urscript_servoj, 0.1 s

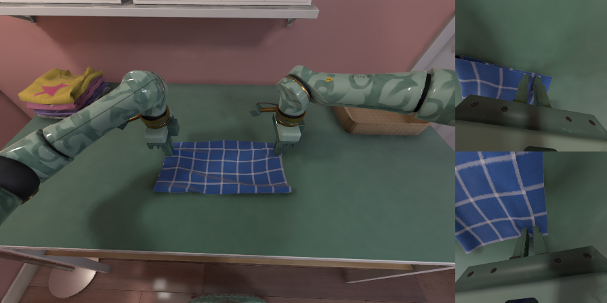R joints 101 31 -106 90 -116 88 -56, 541 -153 14, 0 1 -100, 100 -1 0, 11. L joints 70 32 -60 93 108 -127 8, 536 176 15, 1 0 -100, 100 1 1, 12. Torso joints 251. Base. Head 0 52. Camera 179 0 459, 62 0 -78, 0 -100 0
servoj([1.7714, 0.5375, -1.8460, 1.5723, -2.0205, 1.5344, -0.9740]) # right
rq_move(230) # right
servoj([1.2235, 0.5501, -1.0544, 1.6267, 1.8923, -2.2227, 0.1324]) # left
rq_move(227) # left
set_torso([0.251])
set_base([0.000, 0.000, 0.0000])
set_head([-0.0009, 0.9012])

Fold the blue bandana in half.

servoj([1.7706, 0.5287, -1.8452, 1.5494, -2.0147, 1.5354, -0.9893]) # right
rq_move(213) # right
servoj([1.2277, 0.5369, -1.0501, 1.5956, 1.8838, -2.2199, 0.1116]) # left
rq_move(206) # left
